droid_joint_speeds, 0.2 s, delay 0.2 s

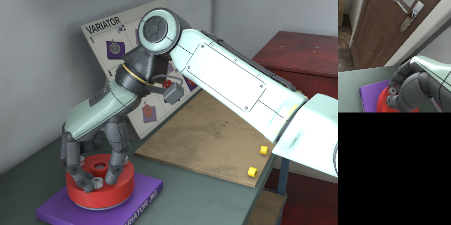R joints 9 13 99 28 -87 -47, 610 22 891, 0 0 -100, 74 67 -1, 17, tips 20 38 149, 31 75 150, 8 73 150, -13 48 80. Torso joints 706. Camera 238 451 1278, 44 -79 -43, -88 -48 0

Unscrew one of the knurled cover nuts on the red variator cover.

[0.00, 0.00, -0.01, 0.00, 0.00, 0.00, 1.00, 0.000, 0.014, 0.001, 0.000, 0.000, 0.000, 0.000, 0.000, 0.000, 0.000, 0.000, 0.000, 0.000]
